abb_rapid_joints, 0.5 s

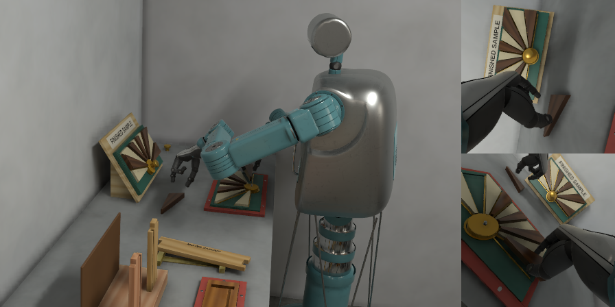R joints 18 45 -40 138 19 -78 36, 379 -168 817, 1 -3 -100, 92 38 0, 15, tips 15 25 124, 15 65 125, 6 45 63. L joints 67 22 -81 100 16 -95 52, 538 121 835, 9 46 -88, -98 19 0, 29, tips 15 -17 125, 15 -77 126, 6 -44 74. Torso joints 271. Base. Camera -125 1620 1529, 29 -90 -34, -94 -33 7
T_ROB_R: MoveAbsJ [18.1,45.4,-39.7,137.7,19.0,-78.0,35.7], vmax, fine, tool0;
T_ROB_R: g_MoveTo 14.9;
T_ROB_R: Set_thumb [14.8,25.5,124.2];
T_ROB_R: Set_index [15.2,65.4,125.2];
T_ROB_R: Set_middle [6.3,45.3,62.8];
T_ROB_L: MoveAbsJ [67.2,22.1,-80.7,99.9,15.7,-95.4,51.7], vmax, fine, tool0;
T_ROB_L: g_MoveTo 28.7;
T_ROB_L: Set_thumb [15.3,-16.5,124.7];
T_ROB_L: Set_index [15.4,-76.9,125.8];
T_ROB_L: Set_middle [6.4,-43.6,73.8];
Set_torso [271.4];
Set_base [0.0,0.0,0.0];

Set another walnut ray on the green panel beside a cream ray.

T_ROB_R: MoveAbsJ [18.1,45.4,-39.7,137.8,19.0,-78.0,35.7], vmax, fine, tool0;
T_ROB_R: g_MoveTo 0.4;
T_ROB_R: Set_thumb [16.1,34.8,122.3];
T_ROB_R: Set_index [16.4,56.3,123.1];
T_ROB_R: Set_middle [6.3,44.6,62.9];
T_ROB_L: MoveAbsJ [66.2,17.4,-79.3,87.3,13.2,-101.7,57.1], vmax, fine, tool0;
T_ROB_L: g_MoveTo 28.8;
T_ROB_L: Set_thumb [15.4,-16.2,124.7];
T_ROB_L: Set_index [15.4,-77.1,125.8];
T_ROB_L: Set_middle [6.5,-44.0,73.5];
